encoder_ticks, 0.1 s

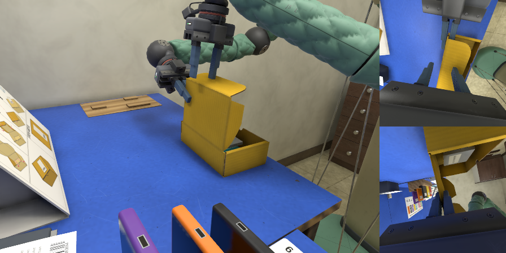R joints 25 27 -32 81 99 -80 94, 751 -115 947, -17 89 -42, -98 -20 -2, 7. L joints 33 7 -45 96 23 -110 147, 736 -69 1021, 13 1 -99, -98 -14 -13, 45. Torso joints 945. Base. Camera 980 497 1145, -32 -86 -40, -94 34 3
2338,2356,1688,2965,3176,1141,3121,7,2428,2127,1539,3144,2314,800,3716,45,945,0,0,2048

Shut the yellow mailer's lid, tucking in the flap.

2338,2355,1690,2963,3177,1145,3135,0,2419,2126,1540,3130,2327,805,3716,37,945,0,0,2048
